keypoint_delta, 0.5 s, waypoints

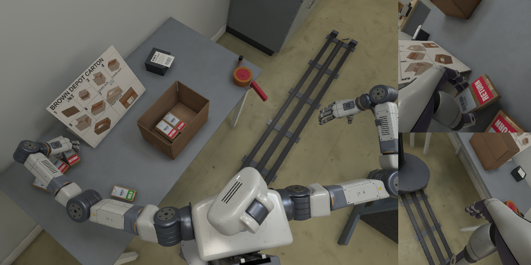R 631 994 488, 17 98 -1, -98 17 6, 96, tips 15 -12 123, 21 106 124, 4 107 125, -12 107 122, -28 104 102. L -579 1160 390, -13 99 8, -80 -6 -60, 48, tips 15 -15 124, 24 -78 125, 6 -78 125, -10 -41 57, -22 -41 51. Base. Camera 1227, 3 92 40, 100 -3 0

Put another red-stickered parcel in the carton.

R500500500t500500500i500500501m500500500r500500500l499500500 L496492494513500510489499492t500485498i499508499m500507498r500499499l500500500 B500500500
